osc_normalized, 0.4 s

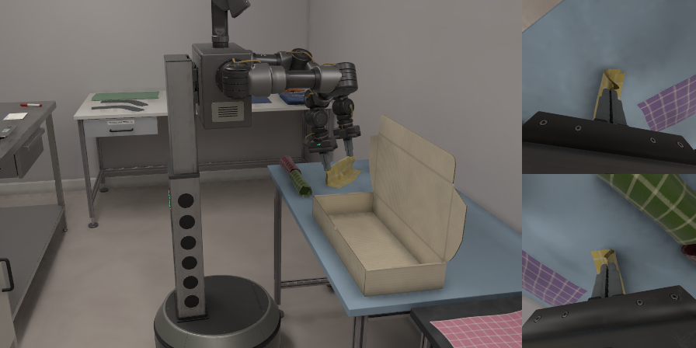R 464 -73 78, 22 -12 -97, -67 70 -24, 2. L 620 78 78, 12 -22 -97, 68 -70 24, 2. Base. Camera -221 -1989 776, 20 92 -34, 98 -21 -1

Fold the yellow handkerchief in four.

[-0.134, 0.141, -0.181, -0.104, -0.105, 0.000, 0.95, -0.136, 0.139, -0.181, -0.104, -0.104, 0.002, 0.95, 0.000, 0.000, 0.000]
